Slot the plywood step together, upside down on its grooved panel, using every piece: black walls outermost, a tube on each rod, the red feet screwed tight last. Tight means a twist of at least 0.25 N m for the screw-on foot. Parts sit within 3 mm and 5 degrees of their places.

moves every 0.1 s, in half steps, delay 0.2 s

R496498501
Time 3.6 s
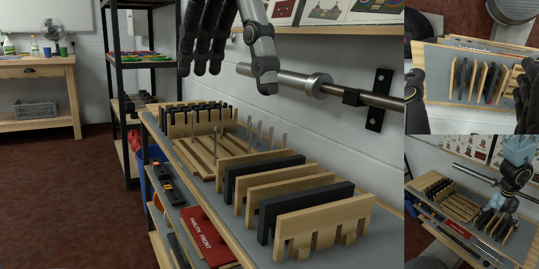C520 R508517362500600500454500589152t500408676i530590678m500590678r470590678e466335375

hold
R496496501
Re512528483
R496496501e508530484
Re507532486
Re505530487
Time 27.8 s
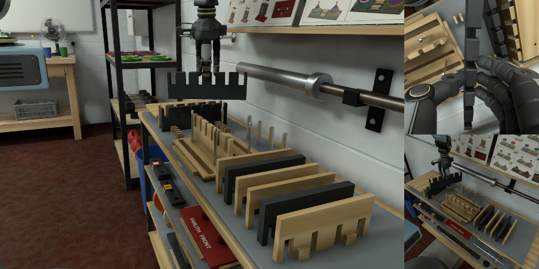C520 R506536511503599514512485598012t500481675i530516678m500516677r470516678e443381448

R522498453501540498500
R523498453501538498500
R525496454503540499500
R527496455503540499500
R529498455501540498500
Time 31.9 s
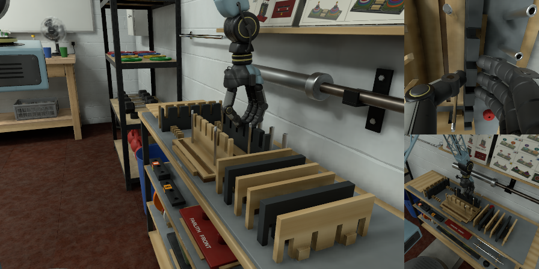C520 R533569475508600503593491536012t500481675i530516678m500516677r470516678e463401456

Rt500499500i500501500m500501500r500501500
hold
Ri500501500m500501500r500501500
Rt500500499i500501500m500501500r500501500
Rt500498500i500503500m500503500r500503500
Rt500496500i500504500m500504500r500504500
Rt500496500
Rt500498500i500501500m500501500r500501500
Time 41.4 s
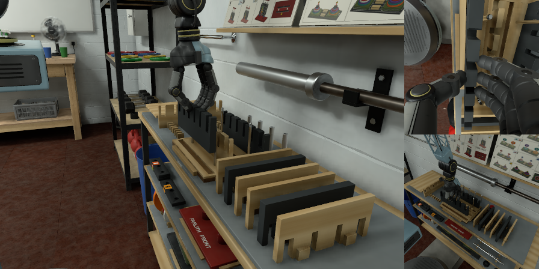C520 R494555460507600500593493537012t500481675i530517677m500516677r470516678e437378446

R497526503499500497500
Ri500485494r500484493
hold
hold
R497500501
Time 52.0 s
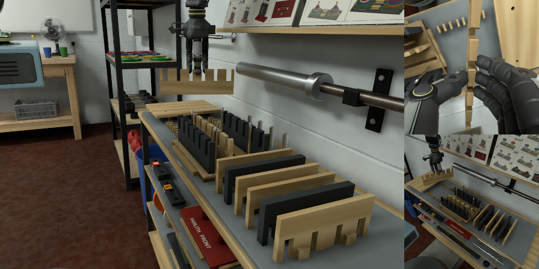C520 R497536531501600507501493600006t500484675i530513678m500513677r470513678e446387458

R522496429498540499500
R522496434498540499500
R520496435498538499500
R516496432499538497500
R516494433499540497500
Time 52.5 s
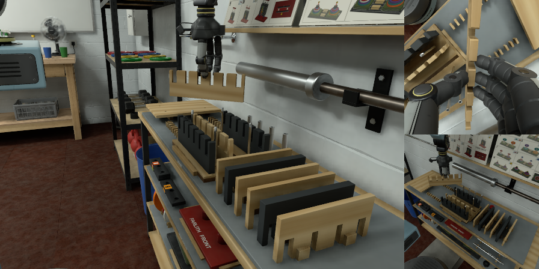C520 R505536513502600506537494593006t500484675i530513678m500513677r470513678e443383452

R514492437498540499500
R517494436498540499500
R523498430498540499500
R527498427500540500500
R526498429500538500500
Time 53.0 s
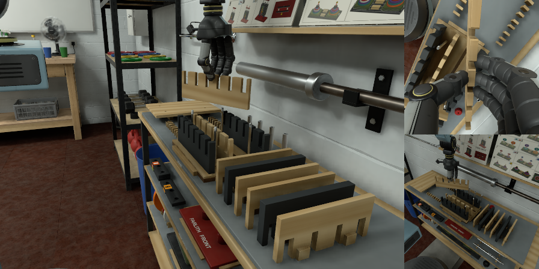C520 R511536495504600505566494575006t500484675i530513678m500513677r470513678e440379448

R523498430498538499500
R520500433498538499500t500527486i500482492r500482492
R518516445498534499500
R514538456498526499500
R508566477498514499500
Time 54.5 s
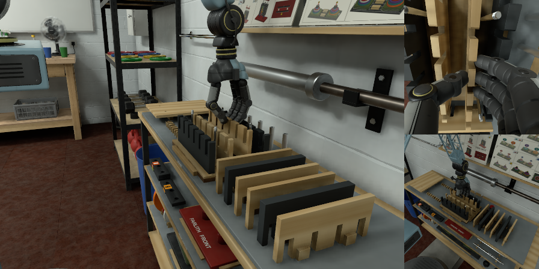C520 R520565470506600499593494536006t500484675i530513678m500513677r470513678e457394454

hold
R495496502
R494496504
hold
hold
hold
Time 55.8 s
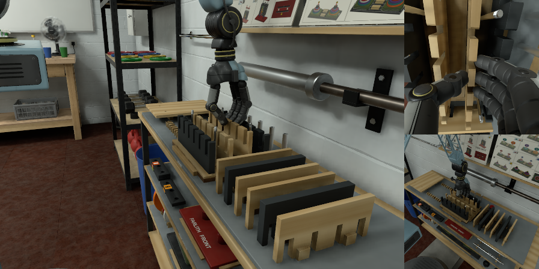C520 R520567470508600499593492536006t500484675i530513678m500513677r470513678e457394454

R493502508
R494502504502500501500
R498504499504500501500
R499504497504500501500
R499504497
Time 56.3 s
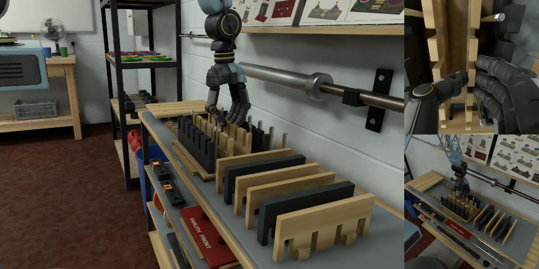C520 R520568471508600500593492536006t500484675i530513678m500513677r470513678e458395455

R498500499502500501500
R497498501
hold
hold
Rt500514494i500491496m500493497r500491496
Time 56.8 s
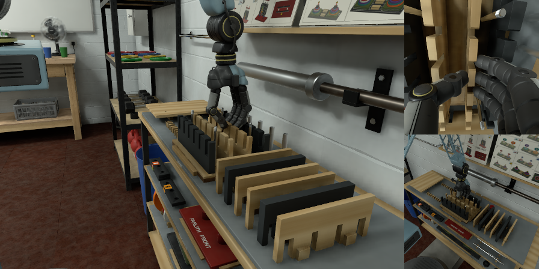C520 R520569470507600502593493536006t500484675i530513678m500513677r470513678e460396452

Rt500501500i500499500m500499500r500499500
Rt500499500i500501500m500501500r500501500
hold
Rt500500499i500501500m500501500r500501500
Rt500499500m500501500
Rt500496500i500505500m500505500r500505500
Rt500495500i500506500m500505500r500506500
Rt500495500i500504500
Rt500498500i500502500r500502500
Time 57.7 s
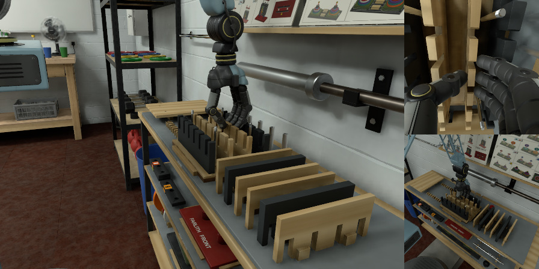C520 R520569470507600502593493536012t500481676i530516678m500516678r470516678e460396452

hold
hold
R496486501
R496466501
R496442501
R497424503
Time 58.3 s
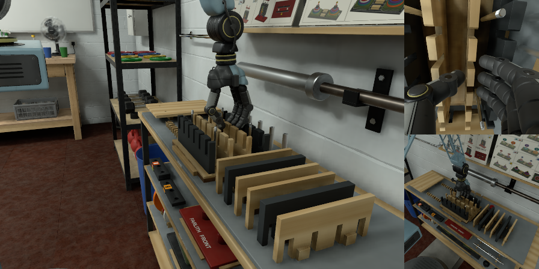C520 R520569470507600502593493536020t500477676i530520678m500520678r470521678e460395451

R497422503
R497432501
R497454501
R499478502
hold
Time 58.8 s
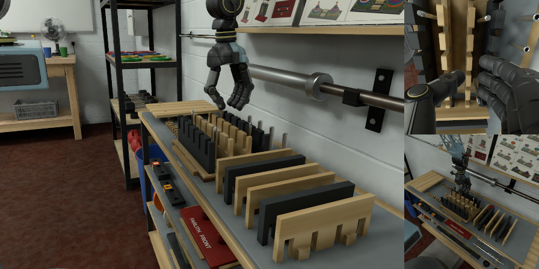C520 R520552470508600502593492536020t500477676i530520678m500520678r470521678e450385447

hold
hold
Rt500497502i500505502m500504502r500505501
Rt500480506i500521505m500520505r500525506
Rt500460507i500570499m500545506r500567500
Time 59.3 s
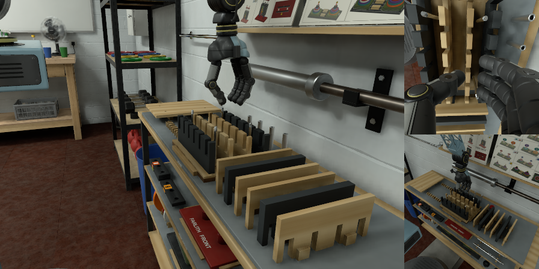C520 R520550470507600502593492536020t500477676i530521678m500520678r470521678e448384446

Rt500443501i500582488m500554500r500581489
Rt500449496i500570480m500551495r500574475
Rt500466494i500536483r500537482
Rt500481495i500517489m500515496r500516489
Rt500489496i500513490r500511491
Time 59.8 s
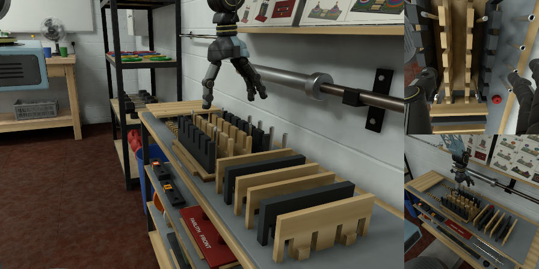C520 R520550470507600502593492536138t500421681i530607670m500582681r470609669e448384446

Rt500495498i500510492
R499498504498496499500t500502499i500507494m500497500
R499498508497490497500t500506499m500493499
R502500518498482495500t500509499m500491499
R504502525496472492500t500510499m500490499
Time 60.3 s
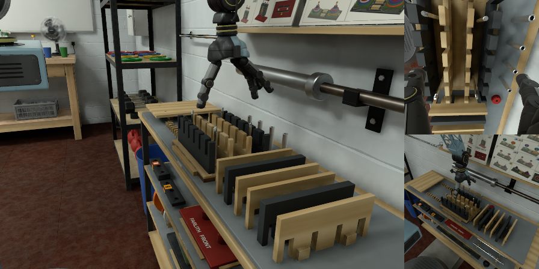C520 R521550470507600502592492538152t500410677i530624658m500588679r470624657e448384446

R507502528495466490500t500510500m500490500
R508502531494464487500t500508500m500490500
R508502531494462487500t500507500m500489500
R508502531493460489500t500506499m500489500
R508504531495462490500t500506499m500489500
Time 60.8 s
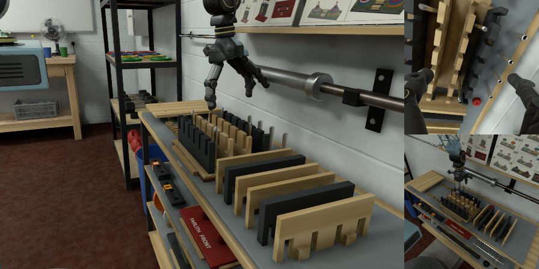C520 R523551475514599501580488559127t500423676i530624657m500574678r470624657e448385450

R508504531496462488500t500507499m500489500
R508502531494462487500t500508500m500489500
R507500532494462487500t500509500m500488500
R509500533496462488500t500509500m500488500
R510502531496462488500t500509500m500488500
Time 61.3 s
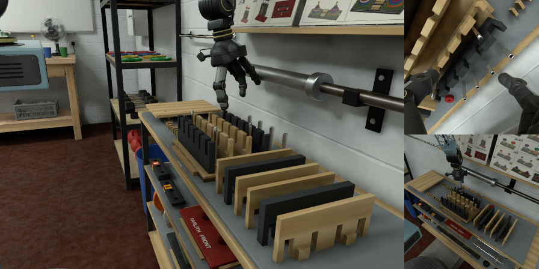C520 R526552484523597503551486585099t500433676i530624657m500555678r470622659e448387454

R510502531496462488500t500509500m500488500
R507502532496462488500t500509500m500488500
R506502530496462488500t500509500m500488500
R507502528494462487500t500510500m500488500
R509504529494462487500t500511500m500489500
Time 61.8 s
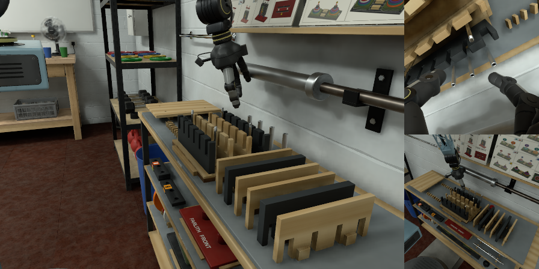C520 R529553492531595508518486597069t500445676i530624657m500537678r470624657e448388457

R507504532496462488500t500512500m500495500
R509504529496462488500t500512500m500496500
R509504529496462488500t500512500
R514520531495464490500t500512500
R523544532495470492500t500501500m500499500
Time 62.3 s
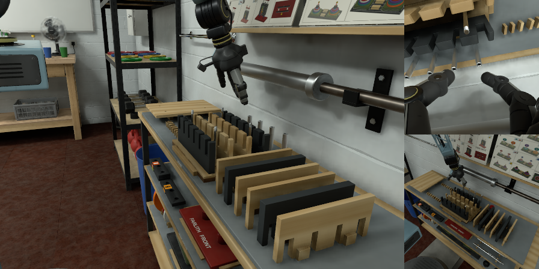C520 R533554499536592515482491598042t500461676i530624657m500526678r470624657e449390460

R526560527498482495500t500507498i500498502m500487496r500497503
R522558521499492496500t500502500i500501500m500499500r500501500
R511538510t500505500m500502501
R500518506t500503501
Rt500504499i500498502m500494498r500499500
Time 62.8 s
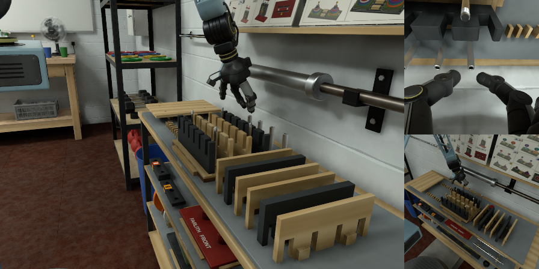C520 R539565505538591520464495593027t500470675i530625657m500520677r470625657e456400467

Rt500502500i500499501m500501500r500502498
hold
Rr500503497
Rr500504496
R494500500
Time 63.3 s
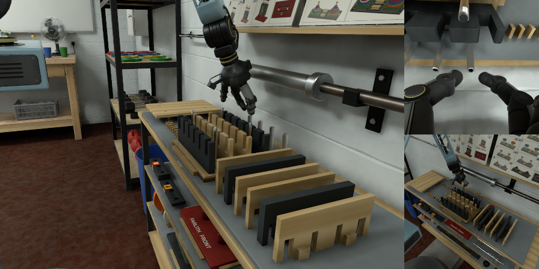C520 R540566506538590520464495593027t500473676i530624657m500523678r470622659e456402470

hold
R493502502
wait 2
R501516503
R509532505499500502500
R512542507
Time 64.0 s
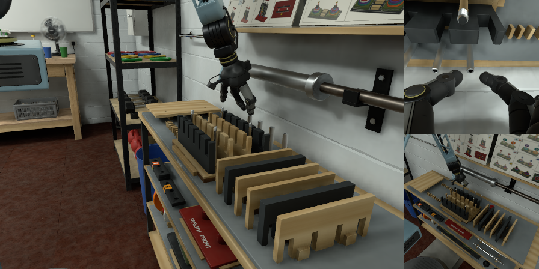C520 R539567506538590520464495593028t500473676i530625657m500524678r470622660e456402470

R512536507
R503520503
hold
hold
R496500501t500501500m500499500r500503497
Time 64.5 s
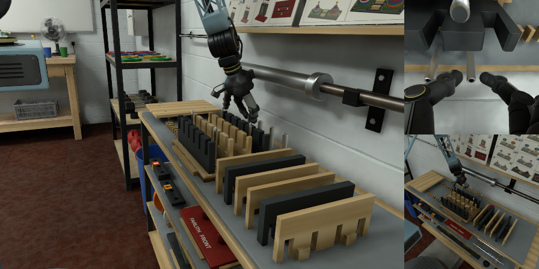C520 R543575507537591520464494593028t500473676i530624657m500524678r470622660e461409472

R497502501500498500500t500505500m500495500
Rt500508500m500492500
R496498501t500510500m500495500
Rt500504500m500495500
Rt500505500m500496500
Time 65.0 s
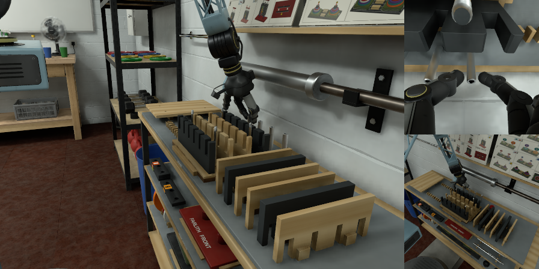C520 R543575507537591520464494593021t500476676i530624657m500520678r470621661e461409472

Rt500508497i500498501m500484494r500502498
Rt500519491i500495504m500469484r500499501
R496498501t500524487i500492507m500463478r500495504
R496480501t500521489i500492506m500467482r500493505
R494460500t500522490i500494504r500492506
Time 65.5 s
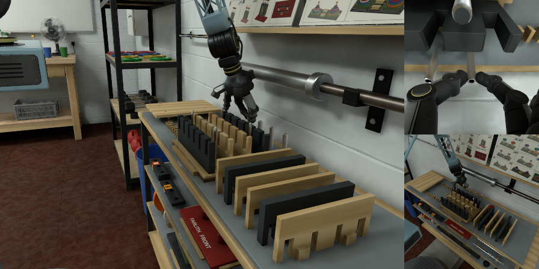C520 R543575507537591520464494593010t500482676i530620661m500515678r470619662e461409472

R488442498t500522490i500495504m500465482r500492505
R482432496t500523489i500493504m500464480r500492505
R472420490i500493504
R459410485r500493504
R452402480i500494503r500493504
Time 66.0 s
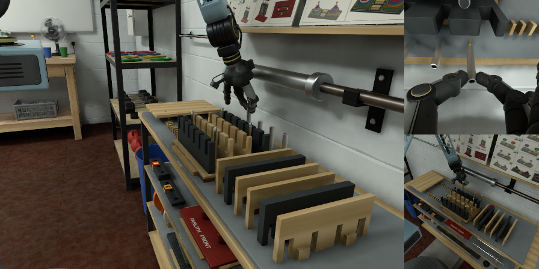C520 R541564506537591520464494593009t500483675i530609669m500515677r470608670e458401465

R446404480i500494503
R431422473
R415446465i500495502r500497501
R401474462
R395494462i500496502r500498501
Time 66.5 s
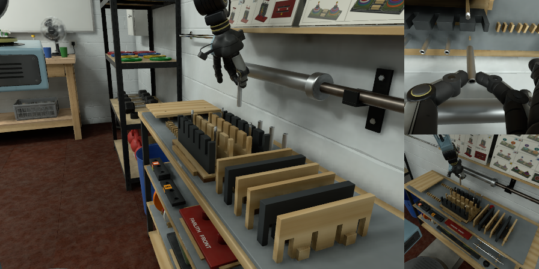C520 R530541500537590521464494593009t500483675i530599674m500515677r470600674e443382451

R393504461r500497501
R397506462
R402506464
R412506468
R432512475e499498496
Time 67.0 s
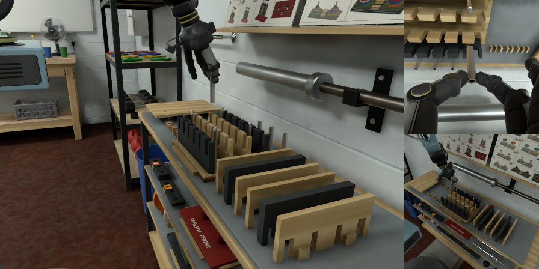C520 R505537490537590521463494593009t500483675i530595676m500515677r470595676e423373452

R457516484
R480516491
hold
hold
R507502492
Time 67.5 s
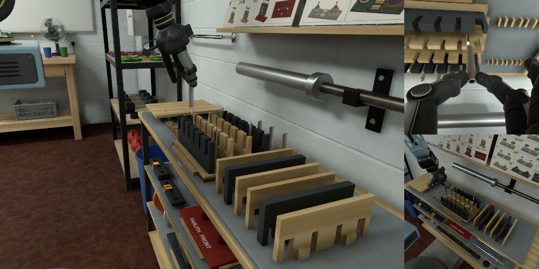C520 R490539485538590520463495593009t500483675i530595677m500515677r470595676e415371456

hold
R506502496
R505506498
R502508501
R496508505
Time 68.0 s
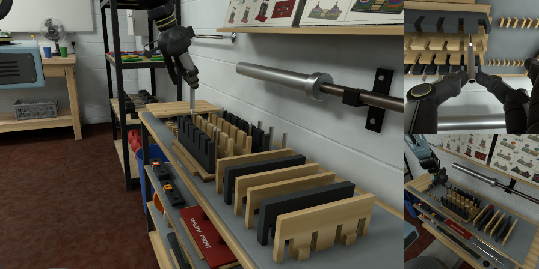C520 R492540483537591520464494593009t500483675i530595677m500515677r470595676e418372454

R490506505
R487510506
R489510507
Rt500524489m500463479
Rm500461478
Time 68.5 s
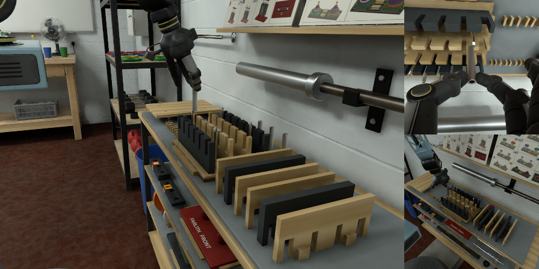C520 R494542483537591521464494593009t500483675i530595677m500515677r470595676e418373457

Rt500524488
hold
R507506494503500503500
R513502488506500507500
R521498482508500507500t500524489m500459476e545498446
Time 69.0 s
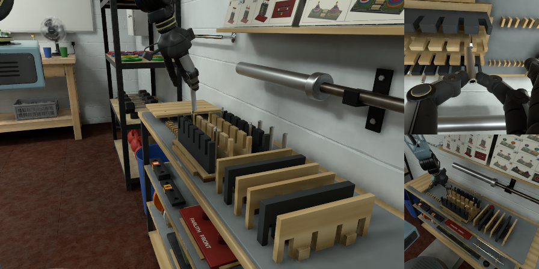C520 R492542484538590520464495593008t500484674i530595677m500515677r470595676e419373457

R515496488507500505500e526498465
R493498506
R477500515m500461477
R475502516
R477502515t500523489m500463479
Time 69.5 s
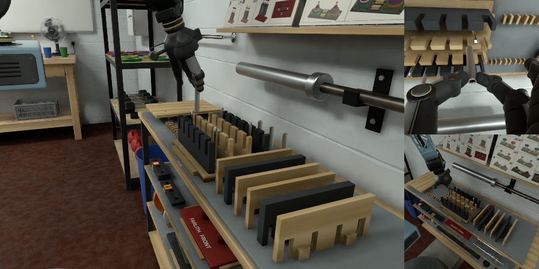C520 R496542481534591524464489593008t500483674i530594677m500515677r470595676e424372450

R487506506
R496508499
R501508496t500522490m500464480
hold
hold
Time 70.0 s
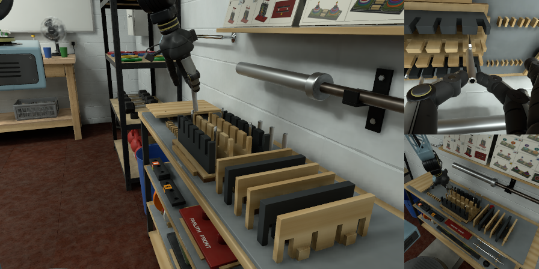C520 R493543484535591524464490593008t500483674i530594677m500515677r470595676e422373454

R507502494501500503500
R503502497501500504500
R499498502498500506500m500465481
R498496506497500508500
R498492506498500506500
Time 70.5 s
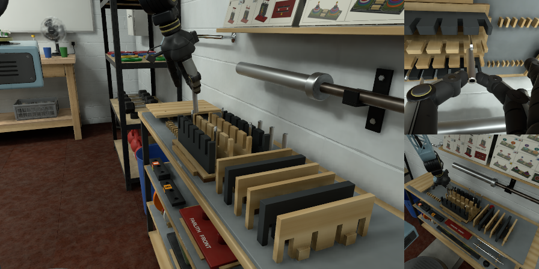C520 R494544483534591524464489593008t500483675i530594677m500515677r470595676e426374451

R496492505498500506500t500521490
R493496506498498506500
R493498506498500506500
R493496508499500504500
R493492508497500503500
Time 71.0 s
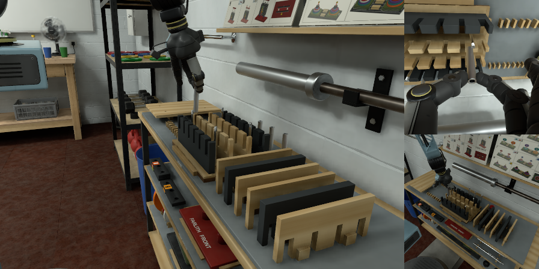C520 R496543483528593522465488593008t500483675i530594677m500515677r470595676e430372442

R498496506496500505500
R502500501498500506500e569522427
R504502499500500506500e567524428
R503498499500500506500e558522434
R492498499e543516452
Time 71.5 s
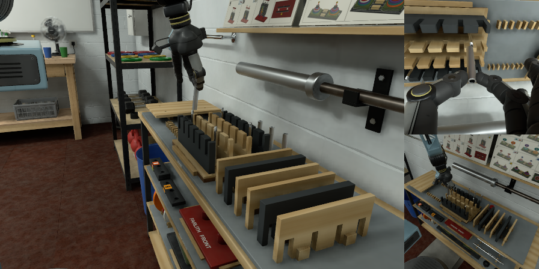C520 R496541484524595520465489593008t500483675i530594677m500515677r470595676e435373432

R477502498e527510472
R474508501e524512486
R483510505e529516489
R492512504e536520488
R497512501e540520485
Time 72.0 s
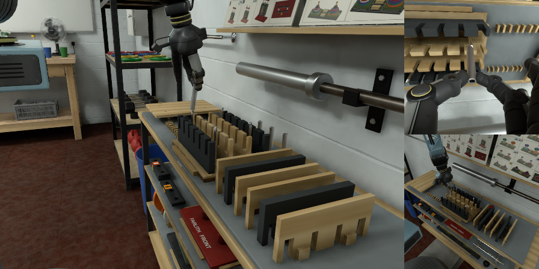C520 R494541483521596521465488593008t500483675i530594677m500515677r470595676e437373428

Re540518483
hold
Rt500522490m500463479
R496510501
hold
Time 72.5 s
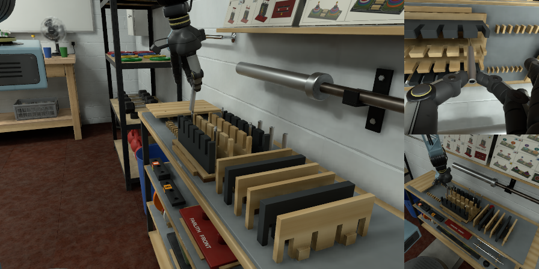C520 R494542483522595520466488593008t500484674i530594677m500515677r470595676e437373429

R491510501499500497500
R490510503498500495500
R489508502498500495500
R491508501498500495500
R492508499499500496500
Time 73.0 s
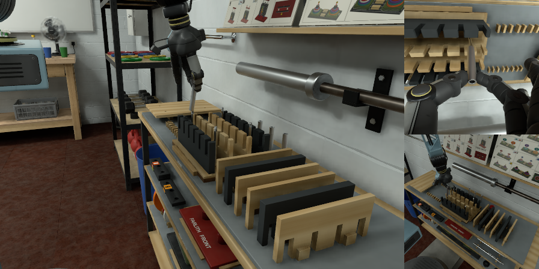C520 R494542483523595520465488593008t500484674i530594677m500515677r470595676e435373432

R492510499499498496500
R492510497498500493500
R492508497498500493500
R494504500498500493500
R493504502500500494500
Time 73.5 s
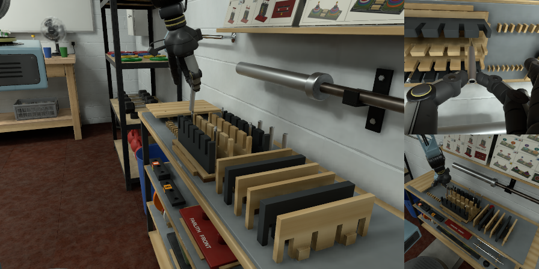C520 R493542482527594521465490593008t500484674i530594677m500515677r470595676e430372440

R491504501500500494500
R492504499498500493500
R494502498498500493500e493512542
R496498501499500491500e493512538
R501498504
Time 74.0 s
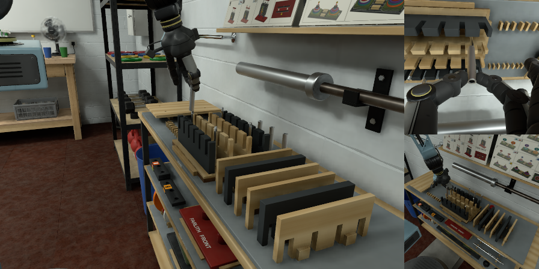C520 R493542482531593521464491593008t500483675i530594677m500515677r470595676e422371450

R505500508
R505506508t500522490m500464480
R504512501
R501512496
R502512494
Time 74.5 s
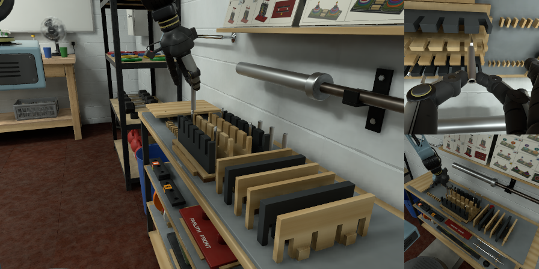C520 R493542484535592521464493593008t500483675i530594677m500515677r470595676e419373456

hold
hold
R499512497
hold
R492510504498500499500t500523489
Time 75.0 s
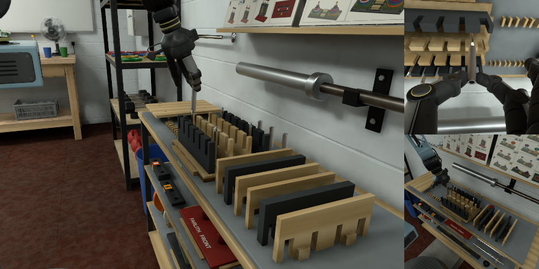C520 R494542483535591521464493593008t500483675i530594677m500515677r470595676e422374456

R492504504495500496500
R494500504491500490500
R494496504487500489500e462512558
R492494505491500490500
R490496503
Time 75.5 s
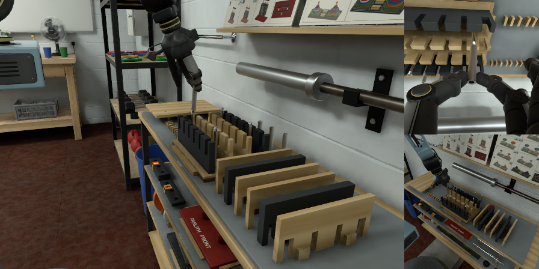C520 R495542483537591519464495593008t500483675i530594677m500515677r470595676e418374461

R491502501
R498508499
R503510499
R503514497
hold
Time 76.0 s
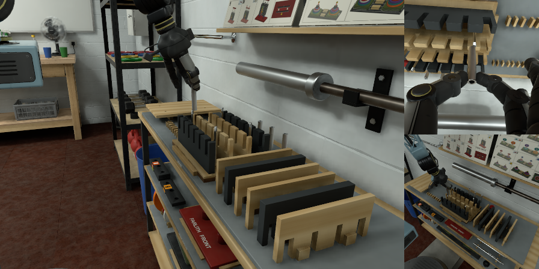C520 R493542484541590515463501593008t500483674i530594677m500515677r470595676e413376467

hold
Rt500524488m500463479
Rm500462479
hold
R496502501t500525488m500461478
